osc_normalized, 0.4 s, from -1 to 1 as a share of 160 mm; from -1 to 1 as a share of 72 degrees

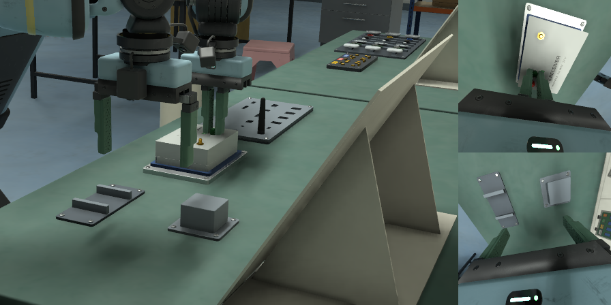R 609 -275 109, 1 0 -100, 100 5 1, 110. L 562 29 64, 1 -1 -100, -100 -5 -1, 10. Base. Camera 1104 -1095 412, -39 87 -30, 90 43 5

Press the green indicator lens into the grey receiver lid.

[0.000, 0.000, 0.000, 0.000, 0.000, 0.000, -1.00, -0.001, 0.001, 0.064, 0.000, 0.000, 0.000, 0.99, 0.000, 0.000, 0.000]
